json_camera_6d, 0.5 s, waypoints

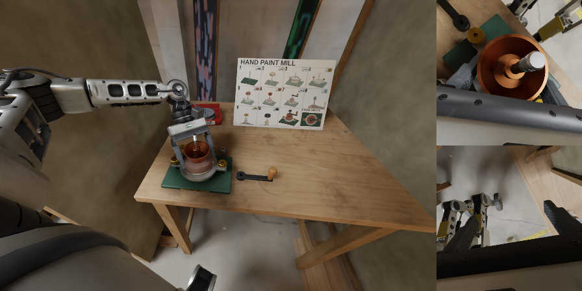R 441 215 147, 0 74 67, 91 28 -31, 110. L -64 42 463, 29 94 18, -86 34 -37, 91. Base. Head 25 42. Camera 414, 0 -74 -67
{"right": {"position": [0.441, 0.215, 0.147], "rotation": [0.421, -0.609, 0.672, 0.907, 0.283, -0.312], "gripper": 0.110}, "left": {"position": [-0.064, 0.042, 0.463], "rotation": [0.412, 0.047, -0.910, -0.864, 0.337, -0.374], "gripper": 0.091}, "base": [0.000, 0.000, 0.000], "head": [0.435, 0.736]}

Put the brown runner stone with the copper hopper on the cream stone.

{"right": {"position": [0.441, 0.216, 0.147], "rotation": [0.421, -0.609, 0.672, 0.907, 0.283, -0.312], "gripper": 0.110}, "left": {"position": [-0.064, 0.043, 0.464], "rotation": [0.412, 0.048, -0.910, -0.864, 0.338, -0.373], "gripper": 0.106}, "base": [0.000, 0.000, 0.000], "head": [0.434, 0.736]}
